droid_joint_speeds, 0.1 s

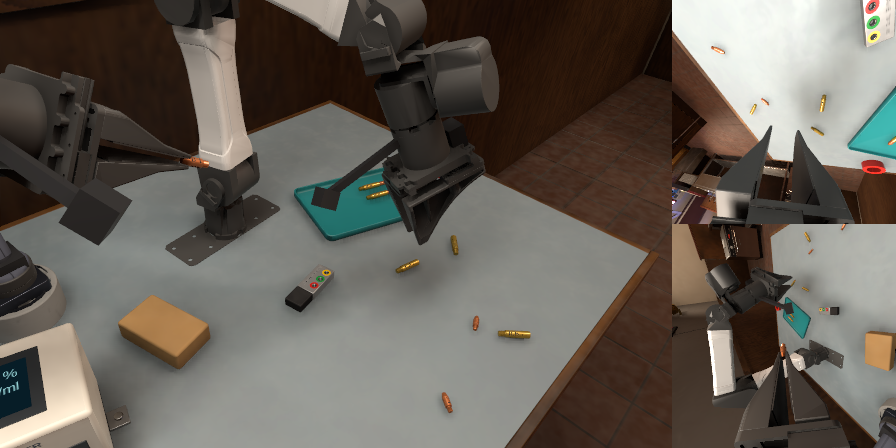R joints 52 -6 91 40 58 -117, 286 80 321, 1 86 -50, 10 -50 -86, 6. L joints -9 -4 107 55 101 46, 375 350 134, 35 24 -91, -81 57 -16, 30. Camera 584 -111 527, -46 64 -62, 79 62 5

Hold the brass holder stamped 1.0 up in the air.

[0.00, 0.00, 0.00, 0.00, 0.00, 0.00, 0.99, -0.21, 0.49, -0.30, 0.34, 0.46, 0.93, 0.60]
